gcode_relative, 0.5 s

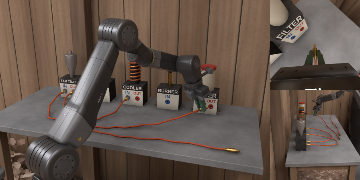R 758 -47 74, 37 -8 -92, -22 -98 0, 14. Base. Camera -312 -729 589, 66 68 -33, 71 -70 -1

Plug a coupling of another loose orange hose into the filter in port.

G91 G1 X27.9 Y32.5 Z-12.1 A0.1 B-0.2 C21.0 S0.0
